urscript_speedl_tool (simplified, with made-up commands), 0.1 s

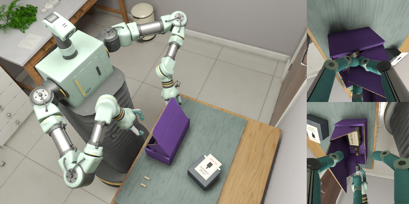R -179 1016 538, 36 93 10, -46 8 88, 65, tips 0 -41 147, 35 20 147, -35 20 147. L -10 1172 708, 14 87 -48, 99 -15 1, 1, tips 0 8 146, 6 -2 142, -9 -7 147. Base. Camera 1314, -9 83 55, 99 10 0

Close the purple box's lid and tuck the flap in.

right: speedl(in_tool([-0.052, -0.022, -0.090, 0.10, 0.06, -0.24]), a=5)
right: rq_move(126)
right: set_thumb([0.000, -0.016, 0.000])
right: set_index([0.010, 0.006, 0.000])
right: set_middle([-0.019, 0.013, 0.000])
left: speedl(in_tool([0.000, 0.000, 0.000, 0.00, 0.00, 0.00]), a=5)
left: rq_move(255)
left: set_thumb([0.000, 0.000, 0.000])
left: set_index([0.000, 0.000, 0.000])
left: set_middle([0.000, 0.000, 0.000])
set_base([0.000, 0.000, 0.00])
